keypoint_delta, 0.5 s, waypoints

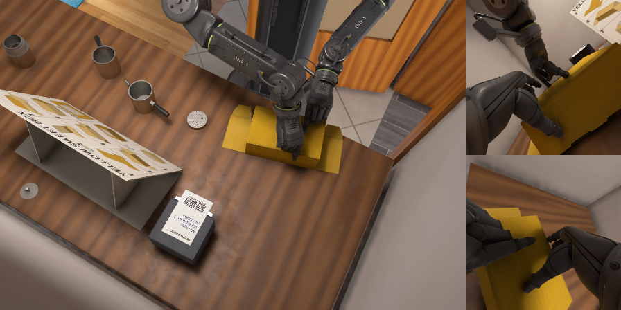R 167 905 458, -7 98 20, 30 21 -93, 61, tips 13 -10 103, 13 89 104, 5 37 62, -8 34 55, -18 33 50. L 218 908 508, -21 77 -60, 25 64 73, 61, tips 13 11 103, 13 -89 104, 5 -37 62, -9 -34 55, -18 -33 50. Base. Camera 1758, 2 91 42, 100 -3 0

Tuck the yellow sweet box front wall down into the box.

R500500500502501496499499505t500500500i500499500m500500500r500500500l500500500 L499500498498495492500499501t501497500i500500500m500500500r500500500l500500500 B500500500
